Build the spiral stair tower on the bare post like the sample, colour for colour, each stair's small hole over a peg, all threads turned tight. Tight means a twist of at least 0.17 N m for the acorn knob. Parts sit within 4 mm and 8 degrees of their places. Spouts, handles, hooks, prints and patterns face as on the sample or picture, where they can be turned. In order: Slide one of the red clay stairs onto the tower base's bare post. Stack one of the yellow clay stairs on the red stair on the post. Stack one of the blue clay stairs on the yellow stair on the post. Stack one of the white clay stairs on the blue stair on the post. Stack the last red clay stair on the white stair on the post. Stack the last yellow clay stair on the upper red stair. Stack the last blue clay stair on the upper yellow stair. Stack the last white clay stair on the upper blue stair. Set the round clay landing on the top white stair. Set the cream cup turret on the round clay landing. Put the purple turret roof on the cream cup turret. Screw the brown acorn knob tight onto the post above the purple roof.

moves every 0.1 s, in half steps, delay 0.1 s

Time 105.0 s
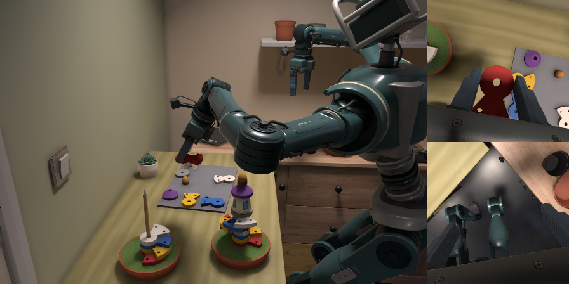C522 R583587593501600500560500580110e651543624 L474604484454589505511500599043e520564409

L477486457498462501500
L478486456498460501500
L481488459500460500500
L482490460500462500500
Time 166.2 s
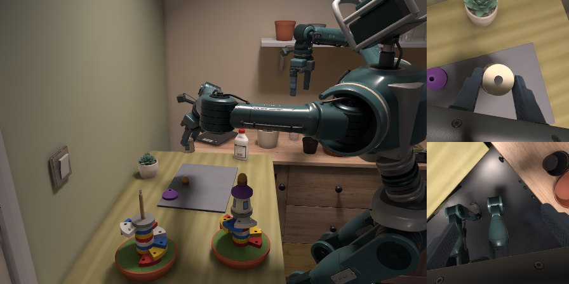C522 R583587593501600500560500580110e651544623 L475618547463588529562500579040e502564459

L481470390499486498500
L480474389499482498500
L477476389500478500500
L478478390500476500500
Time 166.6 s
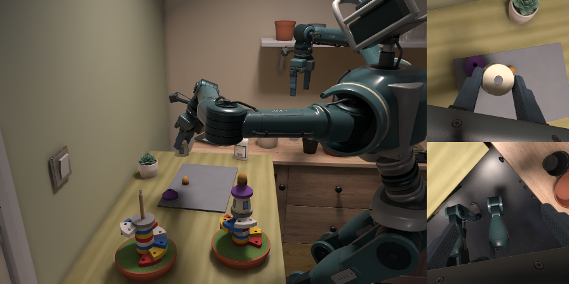C522 R583587593501600500560500580110e651544623 L472612523460588525553500585040e505563438

L480478389500474500500
L480478389497472500500
L478478387497472500500
L478476387500470500500
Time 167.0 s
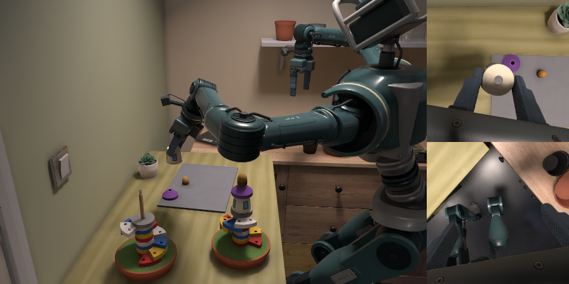C522 R583587593501600500560500580110e651544623 L468607499456588516535500594040e512564421

L478476387500468500500
L480474389499468498500
L481474388497468500500
L481470388498466501500
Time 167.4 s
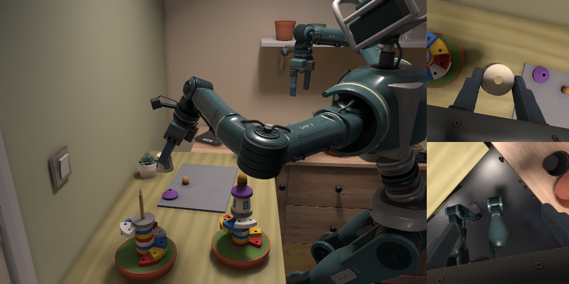C522 R583587593501600500560500580110e651544623 L464602475454589506513500599040e521566408

L483470389500466500500
L487470401500468500500
L490474417498472501500
L492482441498480501500
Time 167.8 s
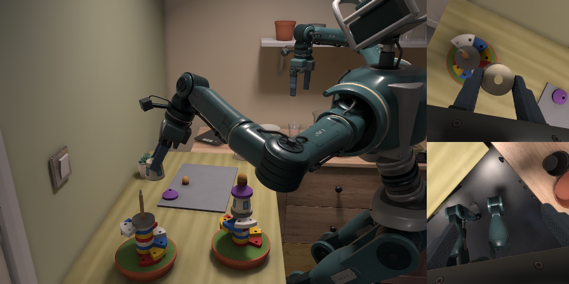C522 R583587593501600500560500580110e651544623 L461595453454588495489500599040e529568400

L495488463500488500500
L499494483
hold
hold
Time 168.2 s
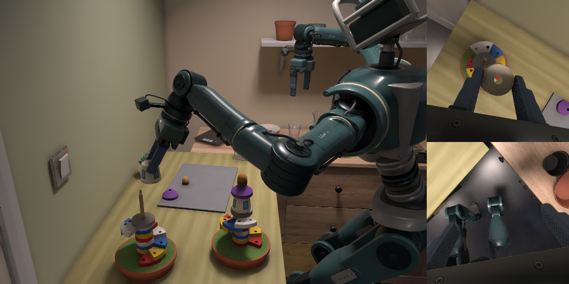C522 R583587593501600500560500580110e651544623 L460593446454588491481500598040e532569398

hold
hold
hold
L501502502
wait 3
L492500491
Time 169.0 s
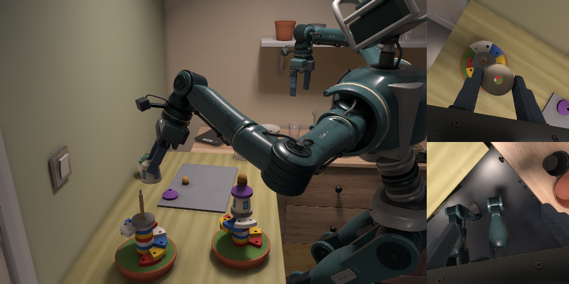C522 R583587593501600500560500580110e651544623 L461594446454588491482500598040e532569398

L480502480
L471506469
L470510465
L481516474
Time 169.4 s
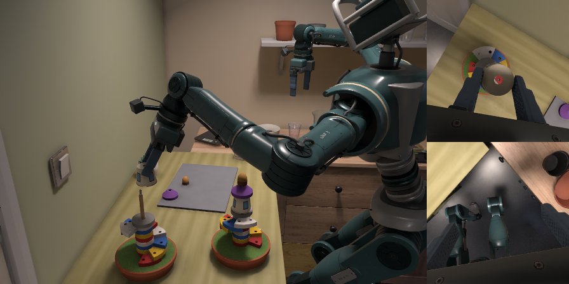C522 R583587593501600500560500580110e651544623 L456594441454588491481500598040e533569397

L492520491
L499520498
L500518500
L500518500
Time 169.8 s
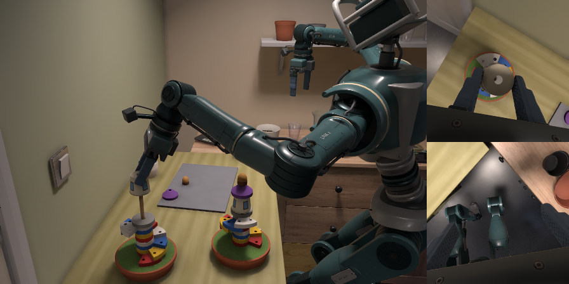C522 R583587593501600500560500580110e651544623 L455598439454588491482500598040e534570396

L500520500
Re500500500 L500524500e502510499
L500528500
L500526500500500500500
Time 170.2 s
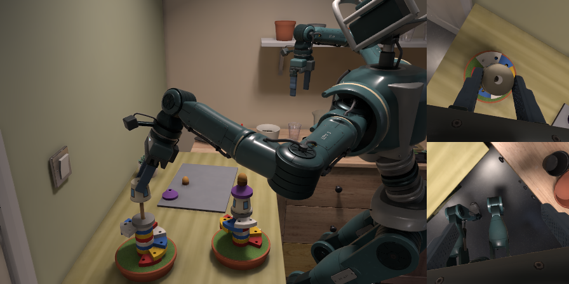C522 R583587593501600500560500580110e651544623 L455603439454588491482501598040e534571396

L502524499
L500520500
L500520500
L500520500
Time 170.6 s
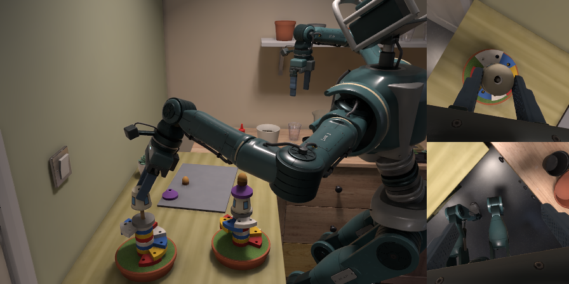C522 R583587593501600500560500580110e651544623 L455608439454588491482501598040e535571395

L500520500
L500522500
L501522502
L501520502
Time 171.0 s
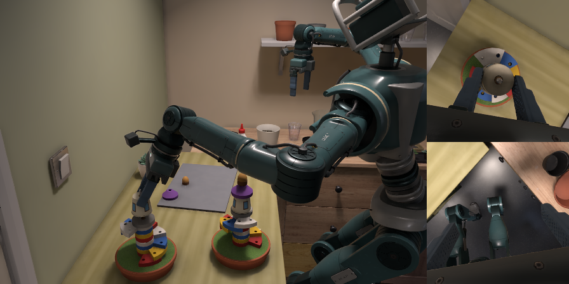C522 R583587593501600500560500580110e651544623 L455612439454588491482501598040e535572395

L500516500
L500514500
L500512500
hold
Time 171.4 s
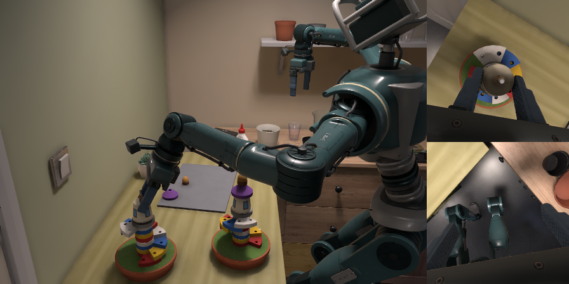C522 R583587593501600500560500580110e651544623 L455616439454588491482501598040e536572395

L500502500500500500516
hold
hold
hold
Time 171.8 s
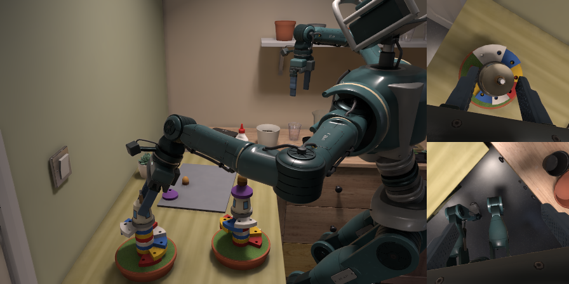C522 R583587593501600500560500580110e651544623 L455617439454588491482501598055e536572395

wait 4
L500500497
hold
hold
hold
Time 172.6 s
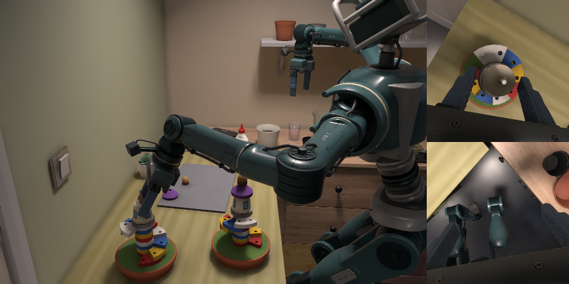C522 R583587593501600500560500580110e651544623 L455617439454588491482501598056e536572395

L503488503
L506472508
L520454520
L532448535
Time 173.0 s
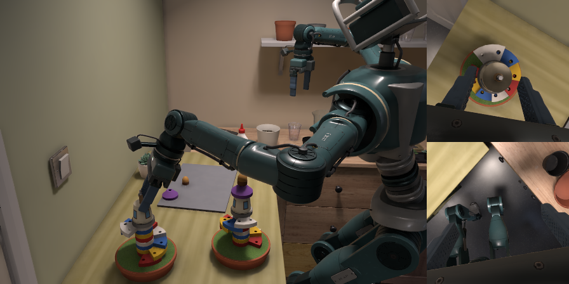C522 R583587593501600500560500580110e651544623 L456613440454588491481501598056e536572395

L547460559499500496500
L557480577501502492513
L555502590502504490500
L547520594502502490500
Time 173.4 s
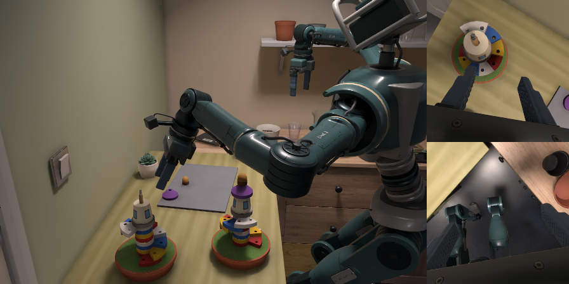C522 R583587593501600500560500580110e651544623 L466606454457590492483501598061e532570397

L539536596502502490500
L530544595502504490500
L519550594501504489500e448482562
L510554593501502489500
